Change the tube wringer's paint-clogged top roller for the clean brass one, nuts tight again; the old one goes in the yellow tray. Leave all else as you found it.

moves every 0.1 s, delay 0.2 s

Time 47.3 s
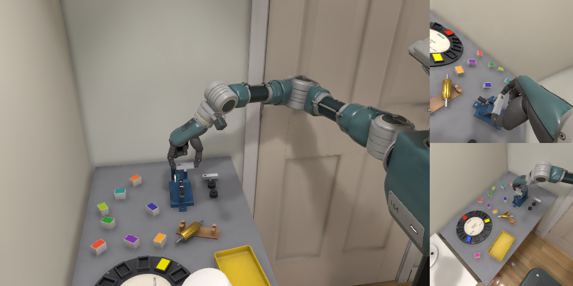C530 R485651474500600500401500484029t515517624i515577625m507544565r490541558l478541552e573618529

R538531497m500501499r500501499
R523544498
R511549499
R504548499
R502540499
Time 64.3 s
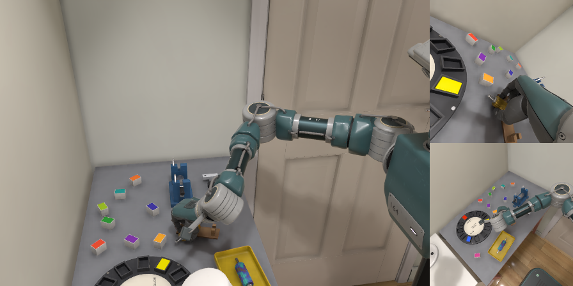C530 R485682437497598518424486563011t515529625i515566626m507543574r490540566l479539560e537623488

Ri505470486m500500497r500500497
Ri505469486m500500497r500500497l501501497
R501498499m500500497
R501492499t503532486m500500497r500500497
R501486499m500500497r500500497l500500498
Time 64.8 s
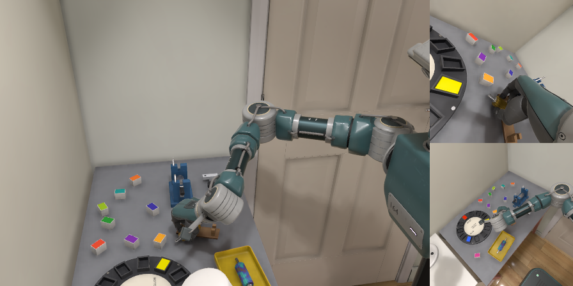C530 R485683437497598518424486563008t515531624i515564625m507543570r490540562l479539556e537624488

R501483499
R502483499m500500497r500501497l500500498
R502489499
R501495499
Rm500501498r500501499l500501499
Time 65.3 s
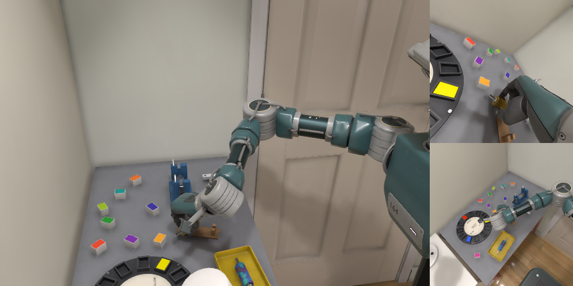C530 R485677437497598518424486563008t515531624i516564625m507543566r490540558l479540553e537621489

hold
R501497499
R501490499500499499500t504531486r499501499l500501499
R501480500500496499500
R501470503501491498500
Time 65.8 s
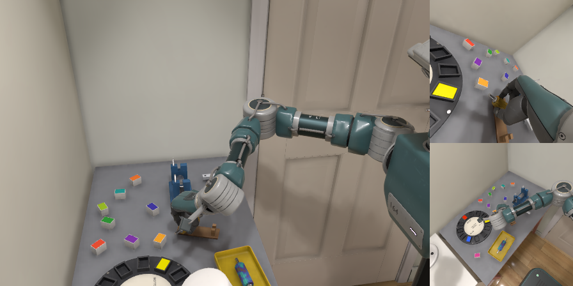C530 R485676437497598518424486563008t515531624i516564625m507544563r490541557l478541552e537621489

R501464508501485497500e510478519
R499462515502482496500
R498464523502481496500
R496470529502481496500
R496476534501481496500
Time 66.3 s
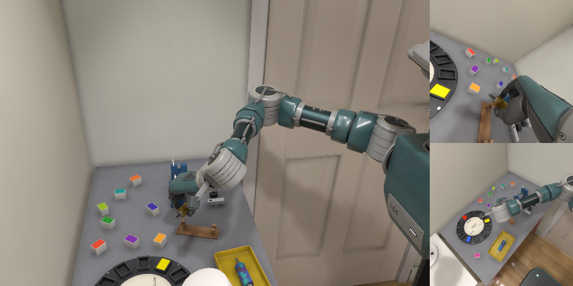C530 R485663439497598519414488550008t516531624i516564625m507544563r490542556l478542551e541612496

R495482537502481496500
R496486539502480496500e530498534
R495490540502480497500
R495494541502481497500
R495499540502483497500
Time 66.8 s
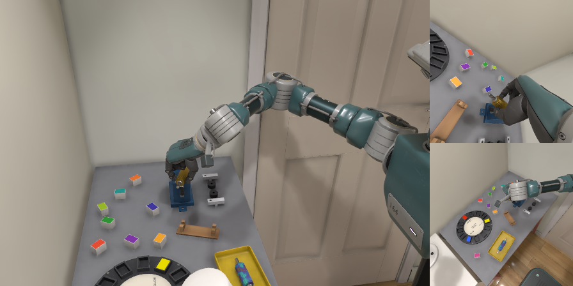C530 R482650458498598521401495514008t516531624i516564625m507544563r490542556l478542551e554609514

R495502537501485497500
R497510530501491498500
R498517521
R500523510501499500500
R501524503
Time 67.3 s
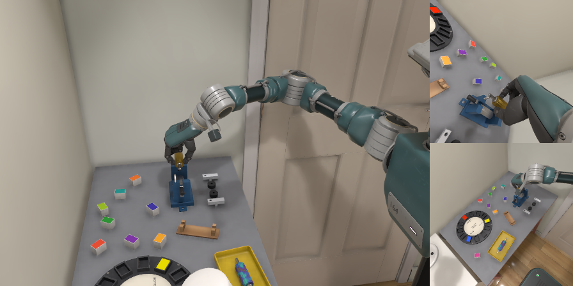C530 R479650477497598522401500487008t515531624i516564625m507544563r490542556l478542551e567613525

R502517499
R501508498
R501502498e500499500
R501501499e499497499
hold
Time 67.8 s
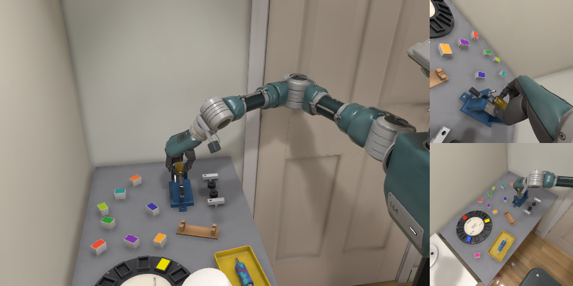C530 R478661481497597523401500486008t516531624i516564625m507544563r490542556l478542551e569616527

hold
hold
hold
hold
R502499499
R503502499500499500500
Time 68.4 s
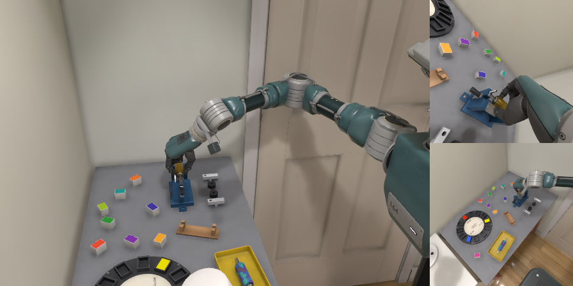C530 R478662481497597523401500486008t516531624i516564625m507544563r490542556l478542551e569615526

R503503499
R502504499
R501503498
R501504499
R501504499
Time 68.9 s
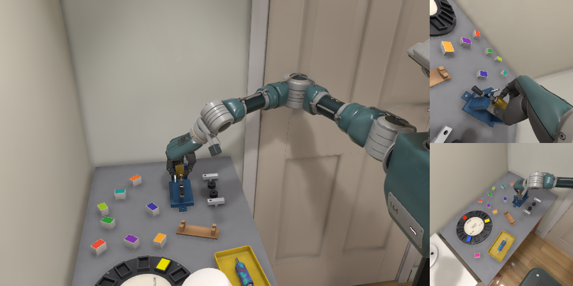C530 R479663481497597522401500485008t516531624i516564625m507544563r490542556l478542551e569615527

R502504499
R502503499
R501504499
R501504499
R501504499
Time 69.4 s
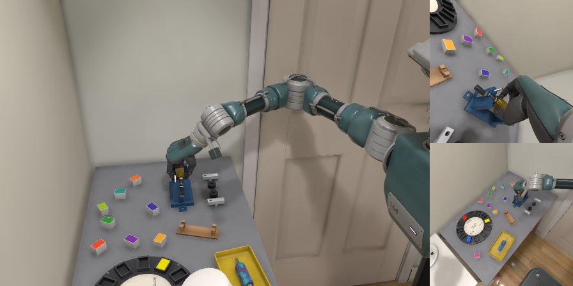C530 R479666481497597522401500485008t515531624i516564625m507544563r490542556l478542551e569616527

R501503499
R501503499t505531487m500501500r500501500
R502504499
R502504499
R502503499
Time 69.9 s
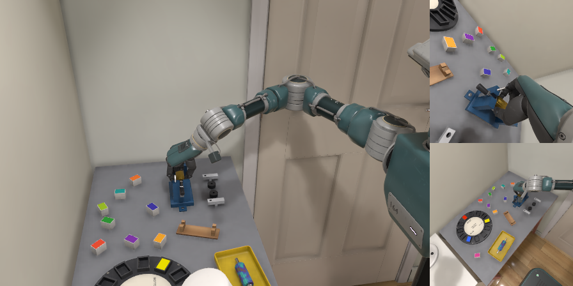C530 R478669481497597522401500485008t516531624i516564625m507545563r490542556l478542551e569617527

hold
R501499499
hold
hold
hold
hold
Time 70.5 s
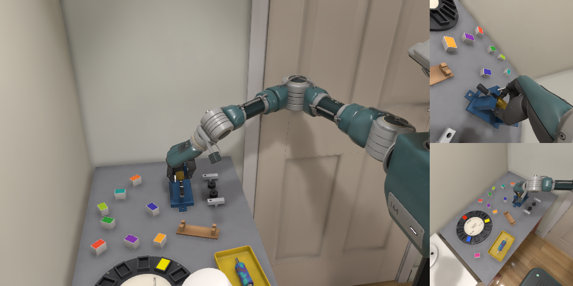C530 R478669481497597522401500485009t516531624i516564625m507545563r490543556l478542551e569617527

hold
R502501499t503521493i503479492
Rt500505499i500495499
Rt500499500i500501500
Rt500499500i499501500
Rt500498500i500501500
R501500500t500498500i500502500
R501498500t500491500i500507500m500499503r500499502l500499501
R501496499t500487500i500513500m500499506r500497503l501497503
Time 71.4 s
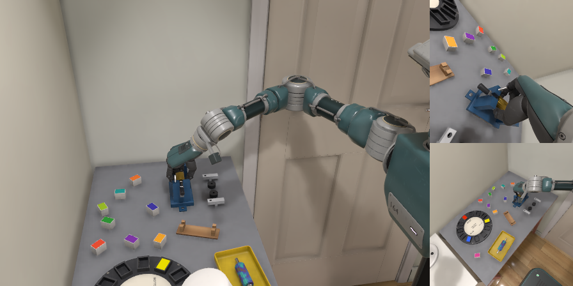C530 R479670481497597522401500485012t515529624i516567625m507545563r490543556l478542551e569617527

R501489499t500483500i499517500r500498506l500499504
R502481499t500484500i499515500m500500506r500499504l500499503
R505469498498500500500i499508500m500500505l501499506
R511462497496500500500m500499505r500501504
R524467493494500499500
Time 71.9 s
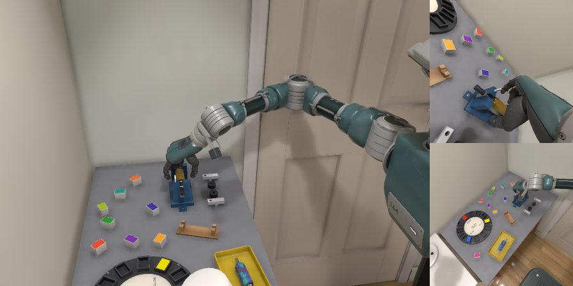C530 R479664481497597522401500485041t515510624i515586626m507544570r490540561l478540555e569617527

R537478490493499499500r500500502
R546490487493499499500r500500502
R547500486494500499500r500499501
R540517488494500498500
R530531491493500498500
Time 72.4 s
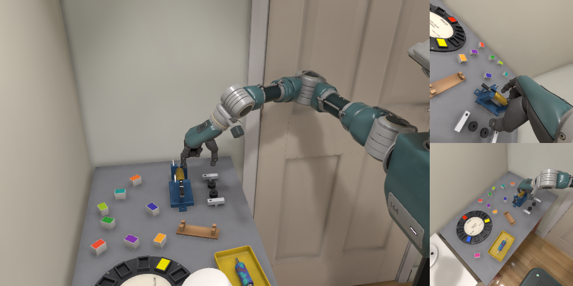C530 R495653476498599511401499484044t515506624i515587626m507543574r490541565l479539559e578615532

R517538495494500499500
R507536498495500499500
R502530499496500499500
R501524499
R501515499499500500500
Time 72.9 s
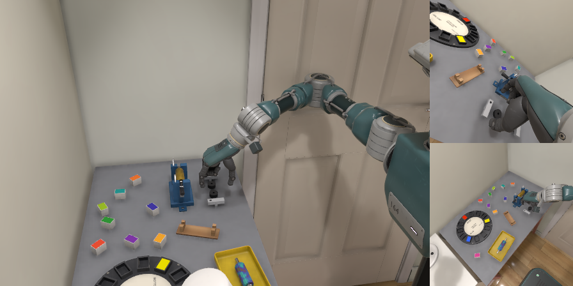C530 R505668473500600501401500484044t515506624i515587626m507543574r490540566l479539559e588619536

R501508499
R501503499
R501501499
R501500499
hold
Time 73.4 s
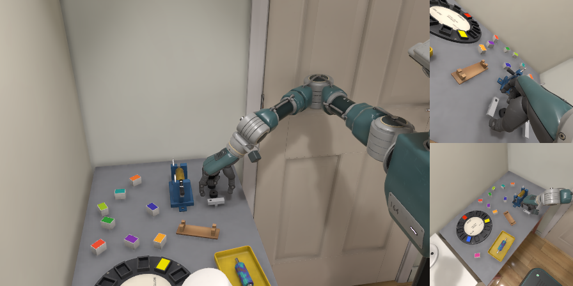C530 R505675473500600500401500484044t515506624i515587626m507543574r490540566l479539559e589620536

hold
R501508500
R500516501
R500520501500499500500
R501517500
R501510499
hold
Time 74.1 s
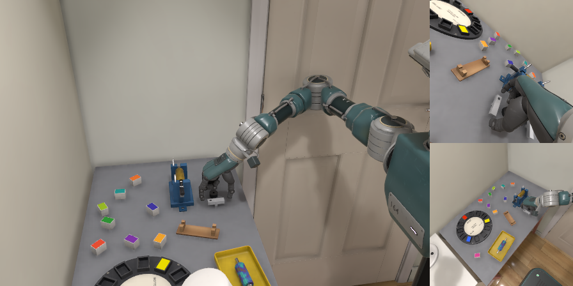C530 R505680473500600500401500484044t515506624i515587626m507543574r490540566l479539559e588621536

hold
hold
Rt500506500i500495500
Rt500511500i500490500
Rt500512500i500489500
Rt500501500i500497500
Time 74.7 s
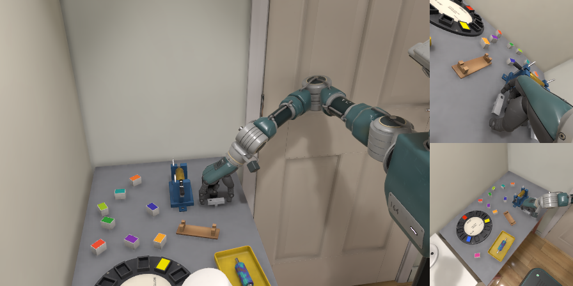C530 R505683473500600500401500483041t515508624i515585626m507543574r490540566l479539559e588621536

Rt500503500i501496500m500500499
Rt500508499i501492499m500500497r500500497l500500498
Rt500514498i501487498l501500497
Rm500500497r500500497
R502495499t501514498i501486498m500500497r500500497l501501497
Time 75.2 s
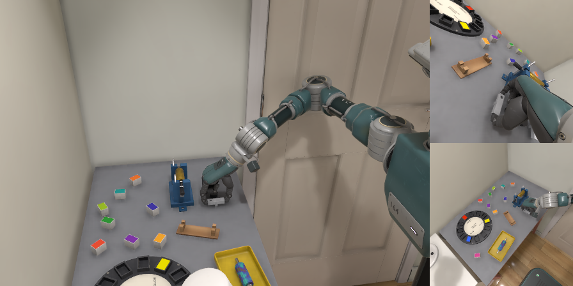C530 R505683473500600500401500483030t515515624i515577626m507543572r490540564l479539558e588621536

R502487499m500500497
R501475499m500500497r500500497l500500498
R500462499m500500497r500501497l500500498
R499453499
R497449499i501487498m500500497r500501497l500501498
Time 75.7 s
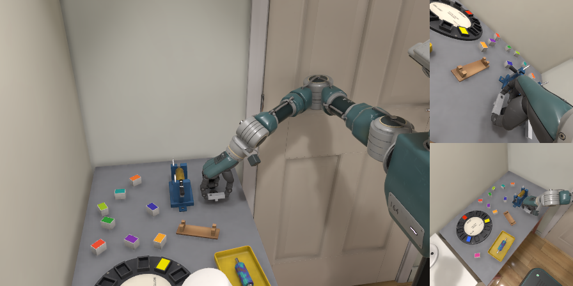C530 R505678473500600500401500483029t515516624i515577625m507543568r490540560l479539555e589621536

R488453499
R475460500
R462473500m500501498r500501499l500501499
R455487500e470488485
R458499500e473489486
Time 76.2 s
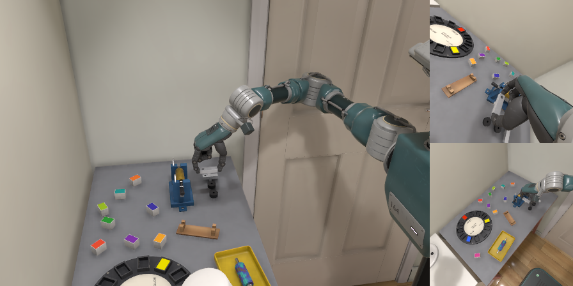C530 R500655474500600500401500483029t515516624i515577625m507543564r490541557l479540552e584618534

R466504500500501501500m500501500r499501499l500501499e479494488
R479508500
R490506500
R498505500
hold
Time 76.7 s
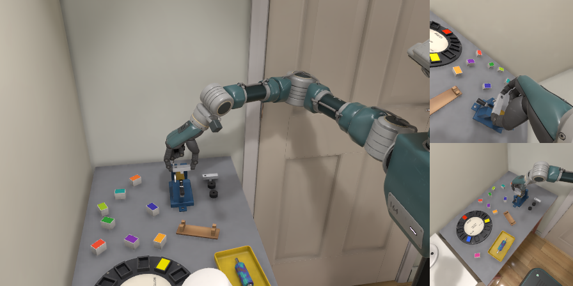C530 R480654474501600499401500484030t515516624i515577625m507545563r490542556l478542551e571614528

R502501499
hold
hold
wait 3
R501500500
R501502500
